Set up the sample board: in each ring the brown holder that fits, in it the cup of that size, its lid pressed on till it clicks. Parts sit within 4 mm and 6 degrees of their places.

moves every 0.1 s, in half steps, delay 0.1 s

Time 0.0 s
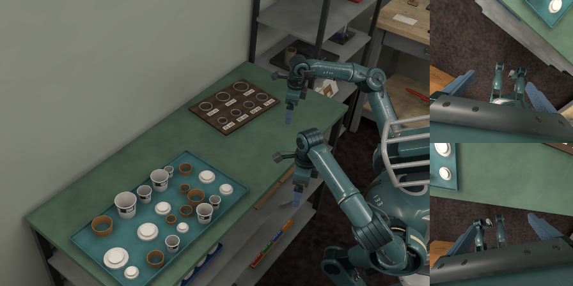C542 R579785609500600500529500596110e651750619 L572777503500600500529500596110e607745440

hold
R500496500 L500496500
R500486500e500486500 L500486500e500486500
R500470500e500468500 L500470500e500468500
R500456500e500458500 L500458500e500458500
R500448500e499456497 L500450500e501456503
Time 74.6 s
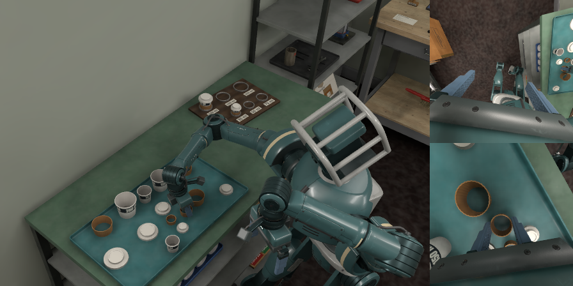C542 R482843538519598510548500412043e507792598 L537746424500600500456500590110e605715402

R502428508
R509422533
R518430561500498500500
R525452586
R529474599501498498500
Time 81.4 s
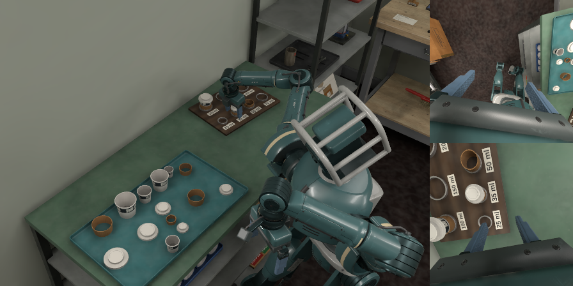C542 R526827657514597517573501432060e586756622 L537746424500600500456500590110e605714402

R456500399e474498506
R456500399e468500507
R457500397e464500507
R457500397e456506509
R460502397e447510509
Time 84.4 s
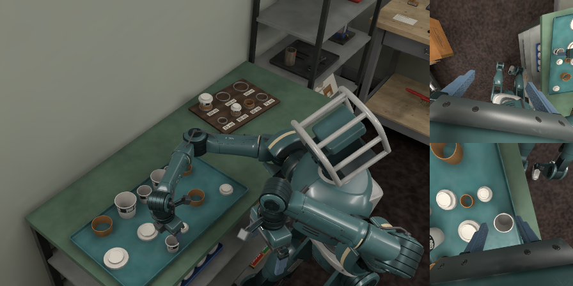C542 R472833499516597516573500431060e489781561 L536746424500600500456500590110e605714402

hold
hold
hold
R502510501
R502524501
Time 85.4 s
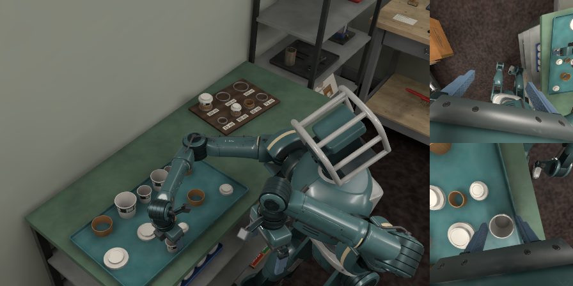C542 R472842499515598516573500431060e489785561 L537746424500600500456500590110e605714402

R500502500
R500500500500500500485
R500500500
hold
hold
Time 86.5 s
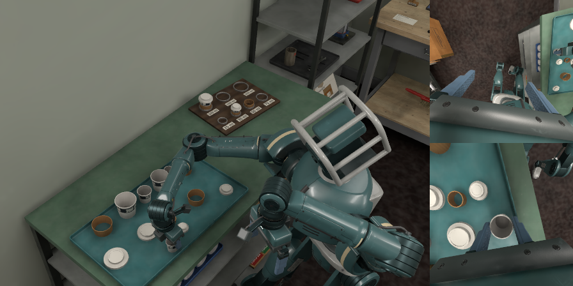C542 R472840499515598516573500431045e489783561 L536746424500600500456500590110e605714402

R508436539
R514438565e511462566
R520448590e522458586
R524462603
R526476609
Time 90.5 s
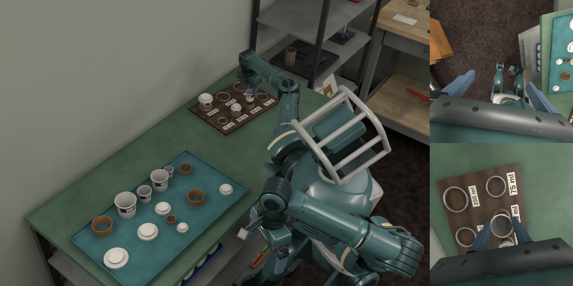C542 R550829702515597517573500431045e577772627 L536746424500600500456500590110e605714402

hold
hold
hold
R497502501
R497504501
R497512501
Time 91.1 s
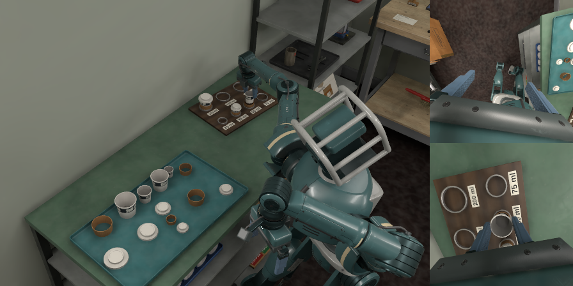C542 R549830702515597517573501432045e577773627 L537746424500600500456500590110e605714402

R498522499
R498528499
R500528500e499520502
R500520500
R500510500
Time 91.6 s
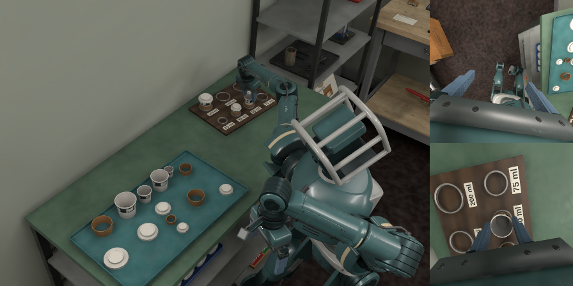C542 R549837702515597517573500432045e576776627 L537746424500600500456500590110e605715402

hold
hold
hold
R500500500500500500517
hold
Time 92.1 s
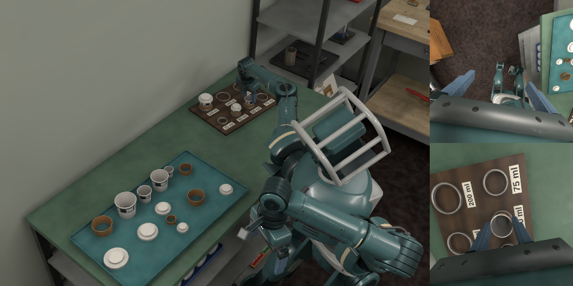C542 R549837702515597517573501432045e576777627 L537746424500600500456500590110e605715402

hold
hold
hold
hold
R500490500
R499472497
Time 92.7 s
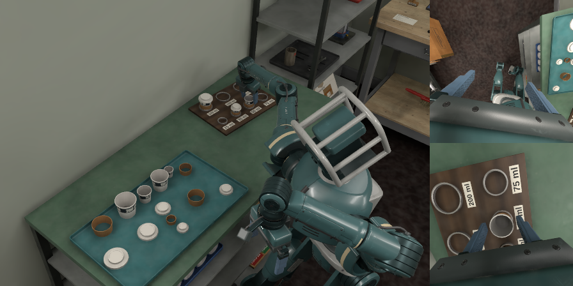C542 R549837702515597517573501431062e576776627 L537746424500600500456500590110e605715402

R489462480
R475464451
R463474424501502498486e550478489
R457486406501504498500
R456494399501506498500
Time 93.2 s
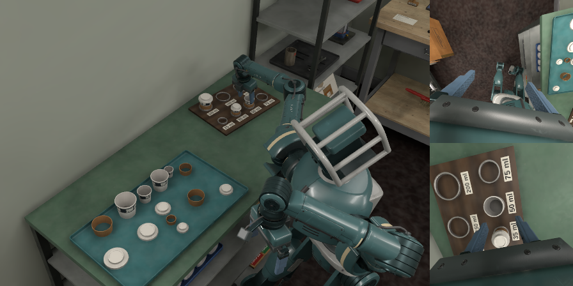C542 R541829688516597518572501431050e586770625 L537746424500600500456500590110e605714402

R458498396502508497500
R461500395503510495500e515490495
R462502393505512496500e506492497
R464502392505514496500e498492499
R469500393503514495500e492496502
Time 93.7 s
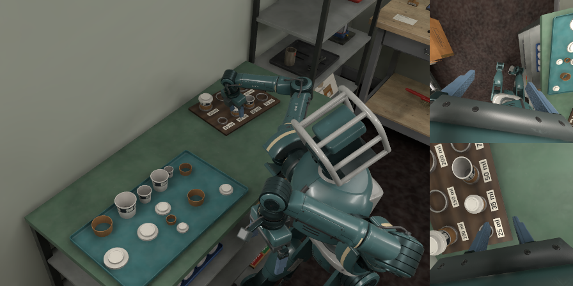C542 R531829662521596520566501425048e589767624 L537746424500600500456500590110e605714402

R472500392502512497500
R474502391502512497500
R477502390503512495500
R478500389503512495500
R482498391501512494500e450482506
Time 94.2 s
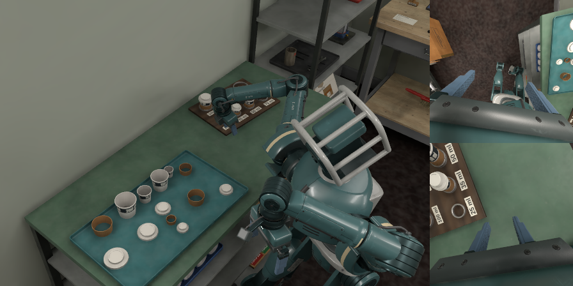C542 R523829630527594521557502418048e582765625 L537746424500600500456500590110e605714402

R485498388501512494500e436474503
R488500387503512495500e430480502
R491502387503512495500
R493502386501512494500
R497504388501510494500
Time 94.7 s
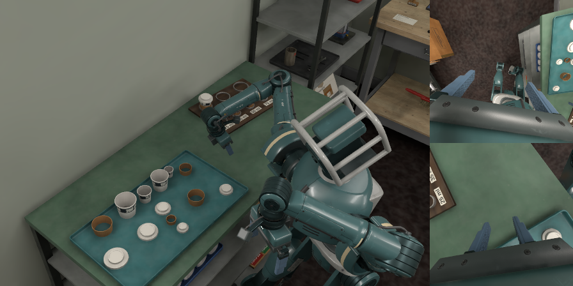C542 R520829600535592520548501412048e564762626 L537746424500600500456500590110e605714402

R499508389500508496500
R500516390501508498500
R503526398501506498500
R503536417
R504538445498502499500
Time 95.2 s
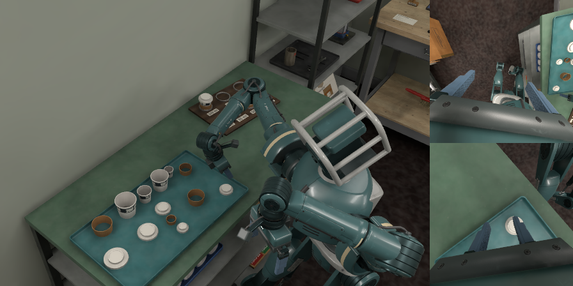C542 R520835572538590519543501410048e540770623 L536746424500600500456500590110e605714402

R501532473
R500522491
hold
hold
hold
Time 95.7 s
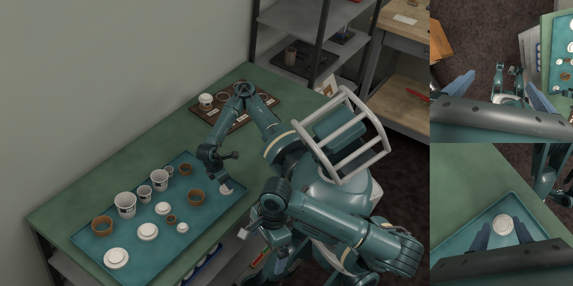C542 R520840568539590518542500409048e536772622 L537746424500600500456500590110e605714402

hold
R498508499
R498518499
R497526501
R500528500
R500520500
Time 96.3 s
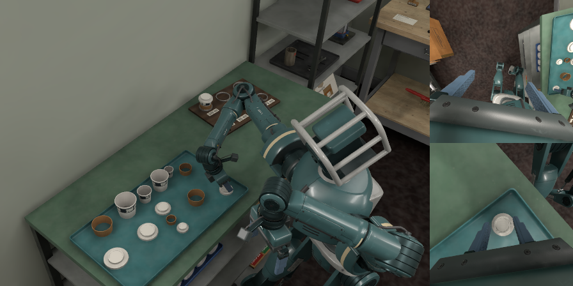C542 R520845568539590518542500409048e535773621 L537746424500600500456500590110e605714402

R500512500
hold
hold
R500498500500500500487
hold
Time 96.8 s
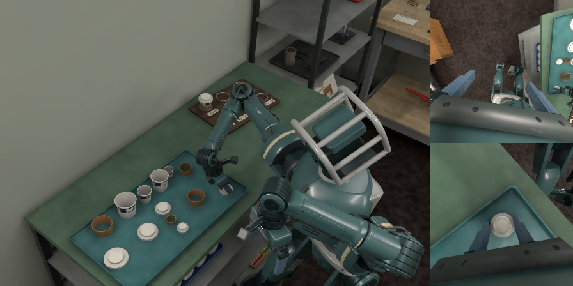C542 R520846568539590518542500409044e534773621 L537746424500600500456500590110e605714402

R500500500
hold
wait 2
R500486500
R500468504
R504446518
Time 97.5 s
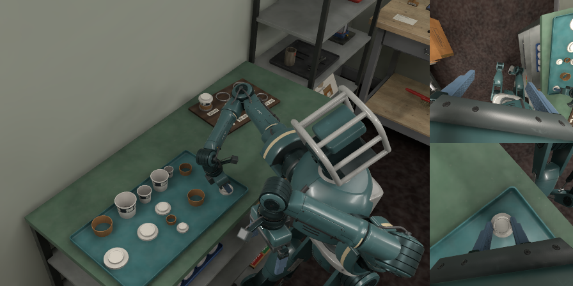C542 R520845568539590518542500409038e535773621 L536746424500600500456500590110e605714402

R507432536e556480523
R509434565
R512444588500498500500
R515460603e607452515
R517474608501496498500e597434500
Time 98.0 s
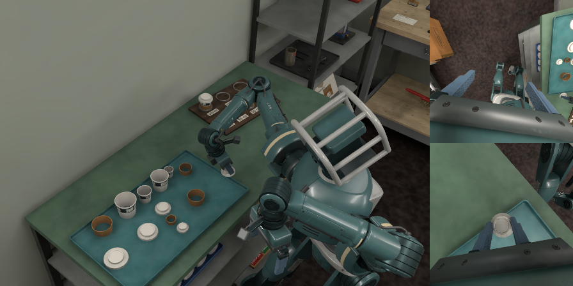C542 R522829582538591518543500410038e552766626 L536746424500600500456500590110e605714402

R517484611501494498500e585428488
R516490613503494499500e574450487
R519496612502494501500
R519500612500494500500
R519500612500494500500
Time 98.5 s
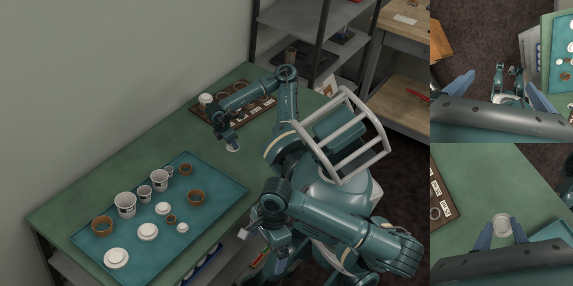C542 R528825615537590521547501412038e578752623 L537746424500600500456500590110e605714402

R520500610500492500500
R523500610e532500493
R522500611502494501500e523506497
R520500610502492501500e514506499
R523500610e506506501
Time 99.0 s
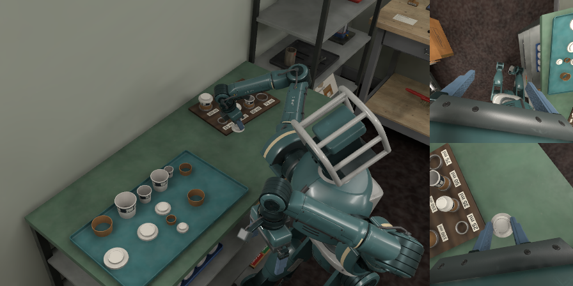C542 R534824645536590523552501415038e585751621 L537746424500600500456500590110e605714402

R523502610500494500500e501510503
R523502610500492500500e493510505
R523502610503492499500e486516508
R524500608503494499500e482520511
R524502608500496500500e474528513
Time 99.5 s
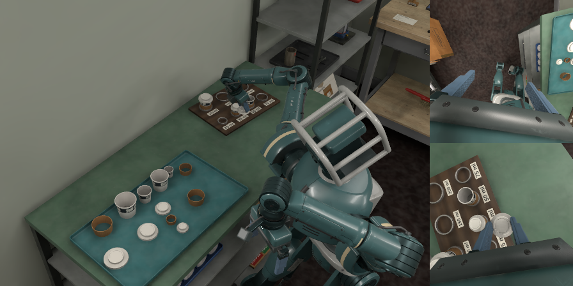C542 R542824675536590525557501418038e583755623 L537746424500600500456500590110e605714402

R525504606500496500500
R521504592
R517504579
R511506554
R504506534
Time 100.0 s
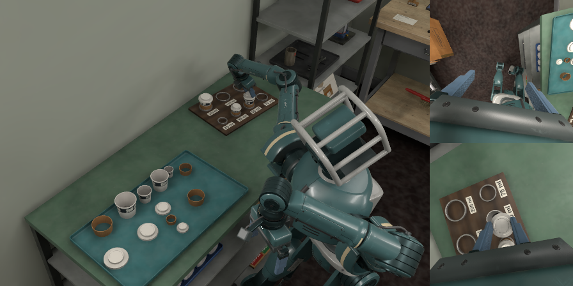C542 R549825699536590525558500419038e573762626 L537746424500600500456500590110e605714402

R498504515
hold
hold
hold
R498510499
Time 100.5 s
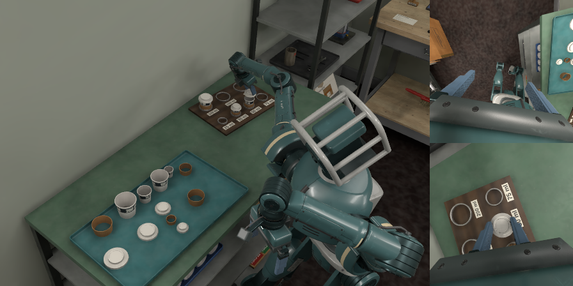C542 R550825702535590526558500419038e572763626 L537746424500600500456500590110e605714402

R496522500
R496530500
R498532499
R498526499
R498518499
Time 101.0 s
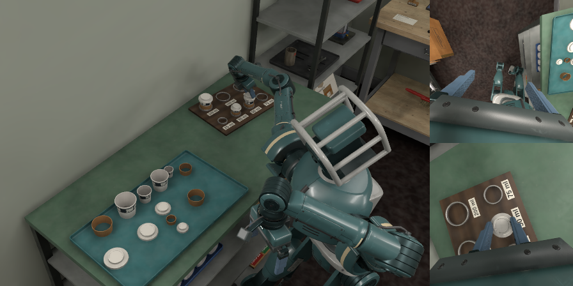C542 R549832702536590526558500419038e571766627 L537746424500600500456500590110e605714402

R500514500
R502512501
R502518501
R502522501
R502520501
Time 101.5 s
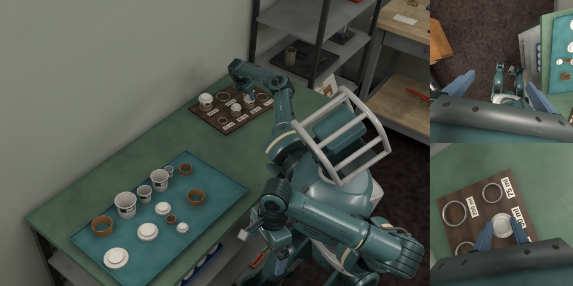C542 R549833702535590527558501419038e570767627 L537746423500600500456499590110e605714402

hold
hold
R500510500
R498502499497500501513
R498500499
R500500500
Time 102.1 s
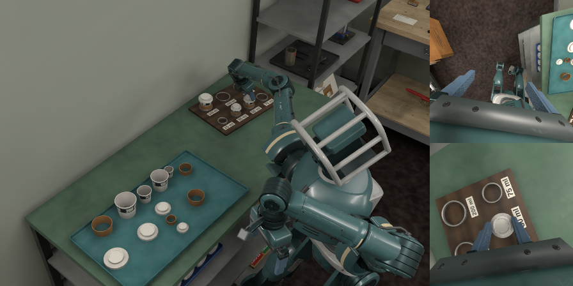C542 R549833702535590526558501419051e570767627 L537746424500600500456500590110e605714402

hold
R500498500
R500484500
R497470494
R487462470e525472493
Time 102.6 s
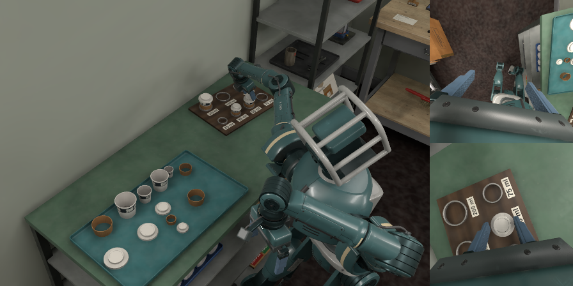C542 R549830702535590526558500419051e571765627 L536746424500600500456500590110e605714402

R475464442500498500496e540468490
R467472421499494502500e544462488
R458482407499492502500e537464487
R455492401496490502500
R454496398495488504500
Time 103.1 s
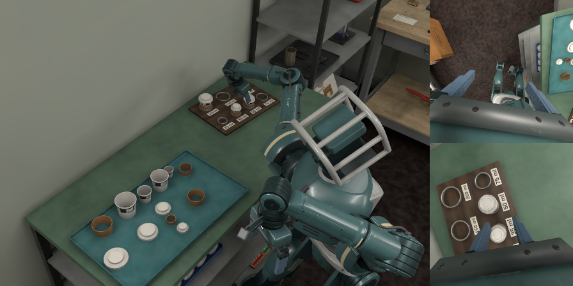C542 R539824681532591527563501422047e581756624 L537746424500600500456500590110e605714402

R454498398495484504500
R453500400494480506500e515492495
R453504400493476505500e511498497
R453504400492474507500e505500498
R452502399492474507500e500500500
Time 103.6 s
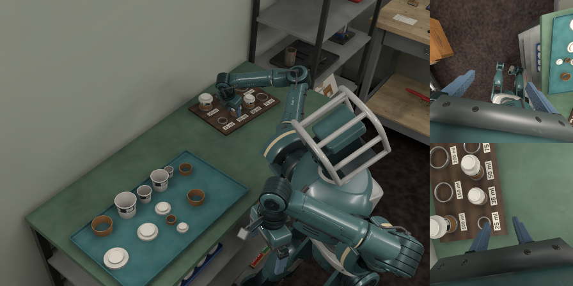C542 R526824654522593528577501436047e585753622 L537746424500600500456500590110e605714402

R452502399490472506500e491506504
R453502397491472504500e484510507
R453502400491472504500
R453502400491472504500
R454502398489472503500
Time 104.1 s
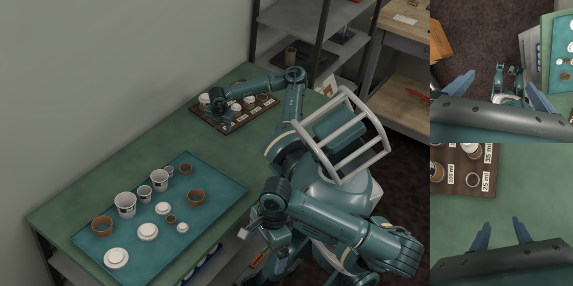C542 R514824630512596526590501456047e581754623 L537746424500600500456500590110e605714402

R453502397489474503500
R453502400489474503500e446522511
R454502398489472503500e438526508
R453500397489472503500e432528507
R454500398490472501500e420534503
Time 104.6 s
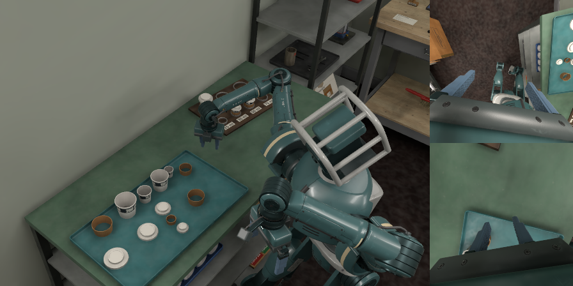C542 R500825599503598518598500483047e563760626 L537746424500600500456500590110e605714402

R454502398490472501500
R454502398490472501500
R457502397491472500500
R455500396491474500500
R454500398489474499500
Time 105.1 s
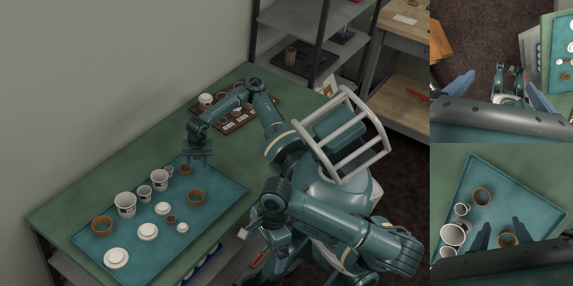C542 R489825574500599510600500506047e544768624 L537746424500600500456500590110e605714402

R454502398489474499500
R456504399491478500500
R458506400493482501500
R458512400496484500500
R459524403496486500500
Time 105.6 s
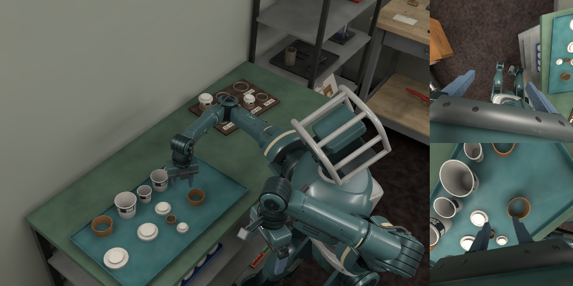C542 R475827545500600502596500528047e514783607 L537746424500600500456500590110e605714402

R461536407496490500500
R470548428497494501500
R479554451
R488546477
R496532491
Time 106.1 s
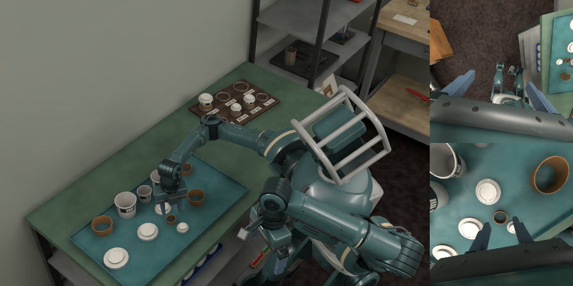C542 R468839528500600500595500532047e503791594 L536746424500600500456500590110e605714402

R498516499
hold
hold
R502500501
R502502501
R502508501
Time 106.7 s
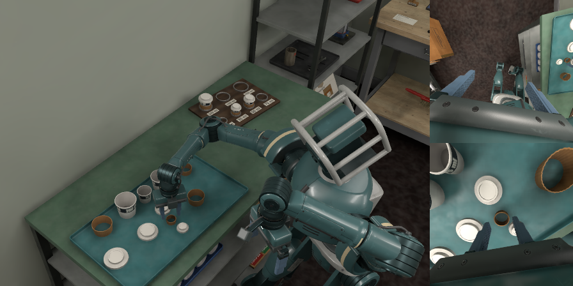C542 R468841528500600500595500532047e504792594 L537746424500600500456500590110e605714402

R502516501
R502526501
R499530502
R498520499
R500510500
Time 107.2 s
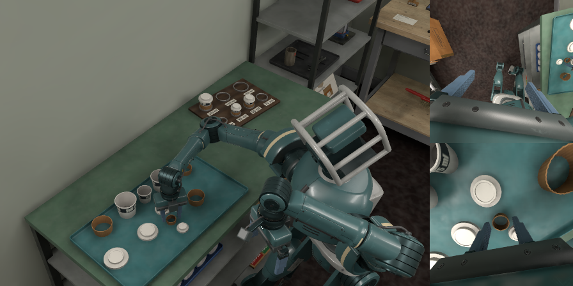C542 R468846528500600500595500532047e504793594 L537746424500600500456500590110e605714402

R500504500
hold
hold
R500500500500500500487
hold
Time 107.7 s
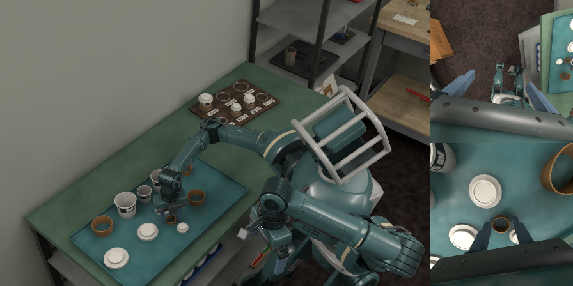C542 R468847528500600500595500532047e504794594 L537746424500600500456500590110e605714402

hold
hold
hold
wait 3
R502484501
R502470505
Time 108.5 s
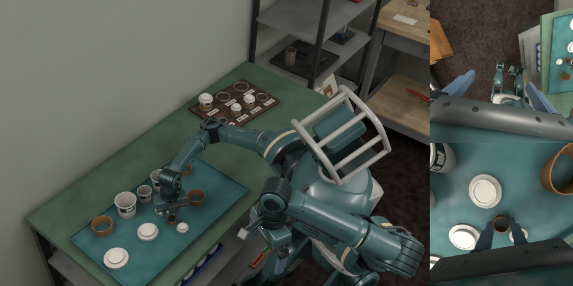C542 R468846528500600500595500532034e504793594 L536746424500600500456500590110e605714402

R502476505
hold
R500500500
R500500500
R502492505
R505480512
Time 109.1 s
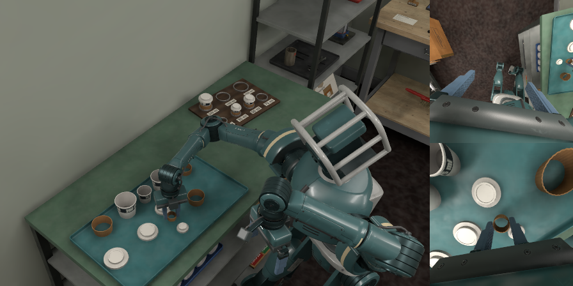C542 R468843529500600500595500532034e505792595 L537746424500600500456500590110e605714402

R511472534
R519470559
R527476582
R533484597
R533490604
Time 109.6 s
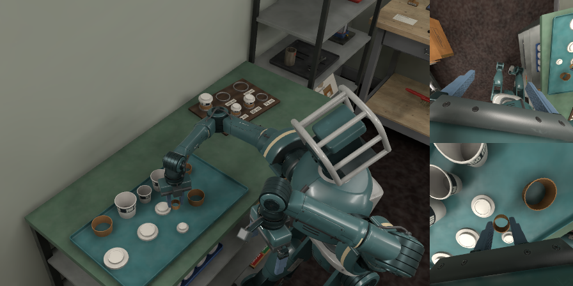C542 R473836543499600500595501532034e516784609 L536746424500600500456500590110e605714402

R533494604
R534496602
R533498604
R533498604
R535500605
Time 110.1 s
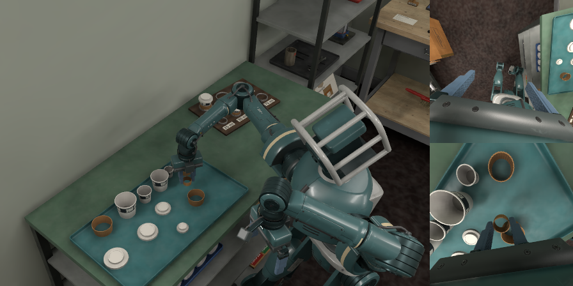C542 R483835571499600500595501533034e540767623 L537746424500600500456500590110e605714402

R533500604e584456518
R531500603
R533500604
R535500605501500498500
R533500604
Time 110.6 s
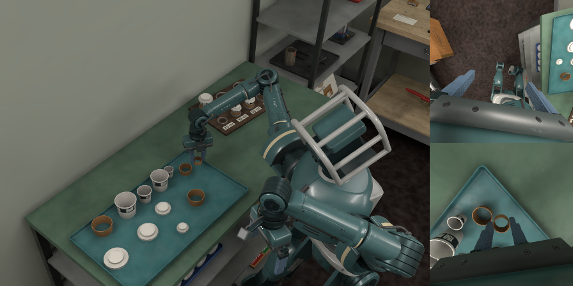C542 R492834600499600500595500533034e561756625 L537746424500600500456500590110e605714402

R533500604
R533500604
R533500604e542500499
R533500604
R535500605
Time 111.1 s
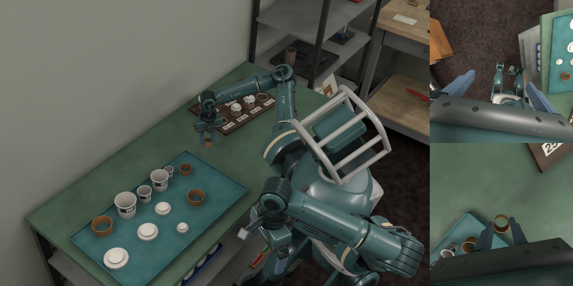C542 R502834628500600500594500533034e574754624 L537746424500600500456500590110e605714402

R533500604
R533502604
R533504604
R533506604
R528510592e493530508
